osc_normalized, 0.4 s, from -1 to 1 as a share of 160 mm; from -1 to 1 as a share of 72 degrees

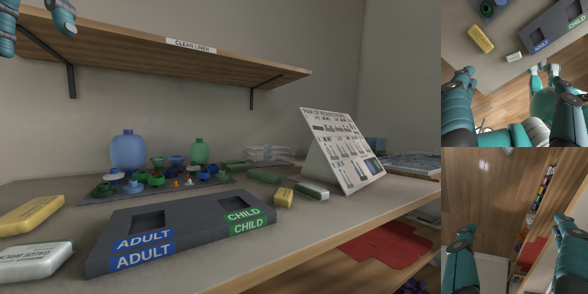R 426 -341 121, 0 0 -100, 55 84 0, 126, tips 0 -75 146, 12 74 147, -12 74 147. L 308 314 305, 0 0 -100, 0 -100 0, 126, tips 0 75 145, 12 -74 147, -12 -74 147. Base. Camera 181 25 183, 96 26 -11, 26 -97 0

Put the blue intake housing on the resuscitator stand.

[0.000, 0.000, 0.000, 0.000, 0.000, 0.000, -1.00, 0.000, 0.000, 0.000, 0.000, 0.000, 0.000, 0.000, 0.000, 0.000, 0.000, 0.000, 0.000, 0.000, 0.000, 0.000, -1.00, 0.000, 0.000, 0.000, 0.000, 0.000, 0.000, 0.000, 0.000, 0.000, 0.062, 0.262, -0.070]
